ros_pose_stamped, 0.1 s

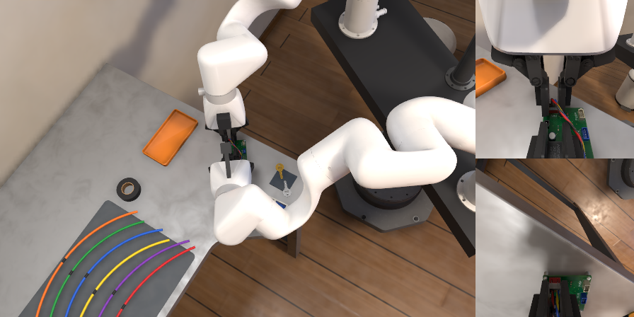R 622 -58 45, 9 25 -96, -94 34 0, 11. L 641 -2 32, -30 -83 -47, -94 34 0, 14. Camera 720 509 1123, -8 -42 -91, -91 40 -10
right_pose: {position: {x: 0.6224, y: -0.0585, z: 0.0446}, orientation: {x: -0.567, y: 0.813, z: 0.075, w: 0.110}}
right_gripper: {position: 0.0108}
left_pose: {position: {x: 0.6411, y: -0.0025, z: 0.0323}, orientation: {x: 0.492, y: -0.701, z: 0.295, w: 0.423}}
left_gripper: {position: 0.0143}

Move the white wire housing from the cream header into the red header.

right_pose: {position: {x: 0.6196, y: -0.0594, z: 0.0317}, orientation: {x: -0.567, y: 0.814, z: 0.076, w: 0.100}}
right_gripper: {position: 0.0000}
left_pose: {position: {x: 0.6372, y: 0.0011, z: 0.0098}, orientation: {x: 0.503, y: -0.699, z: 0.280, w: 0.424}}
left_gripper: {position: 0.0000}
